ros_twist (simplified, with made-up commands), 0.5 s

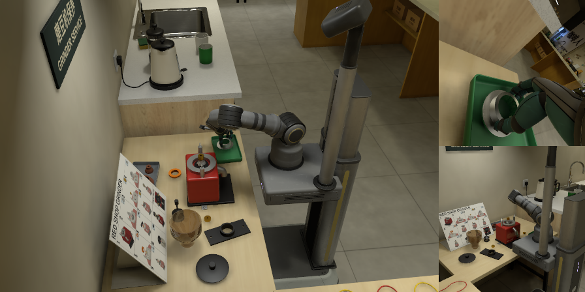R 288 -296 32, 0 0 -100, -61 -79 0, 50, tips 13 8 105, 20 71 106, 4 70 105. Base. Camera 433 1270 1252, -6 -78 -62, -100 8 -1

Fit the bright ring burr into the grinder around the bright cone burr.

twist: {linear: {x: 0.005, y: 0.008, z: 0.113}, angular: {x: 0.00, y: 0.00, z: 0.04}}
gripper: {position: 0.035}
thumb: {thumb_x: 0.000, thumb_y: 0.000, thumb_z: 0.000}
index: {index_x: 0.000, index_y: 0.000, index_z: 0.000}
middle: {middle_x: 0.000, middle_y: 0.000, middle_z: 0.000}
cmd_vel: {linear: {x: 0.000, y: 0.000}, angular: {z: 0.000}}
